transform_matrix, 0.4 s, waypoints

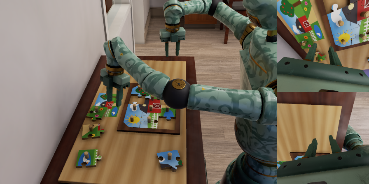R 435 -302 1027, -1 0 -100, -96 -26 1, 38. L 641 73 1010, 10 13 -99, -83 55 -1, 38. Base. Camera 399 927 1655, 14 -81 -57, -99 -14 -5
right matrix: 0.265 -0.964 -0.007 0.435 -0.964 -0.265 0.003 -0.302 -0.005 0.006 -1.000 1.027; gripper: 0.038
left matrix: -0.543 -0.834 0.096 0.641 -0.825 0.551 0.128 0.073 -0.160 -0.010 -0.987 1.010; gripper: 0.038
base: 0.000 0.000 0.000

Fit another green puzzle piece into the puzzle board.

left matrix: -0.822 -0.502 0.269 0.703 -0.482 0.864 0.142 0.156 -0.304 -0.013 -0.952 1.000
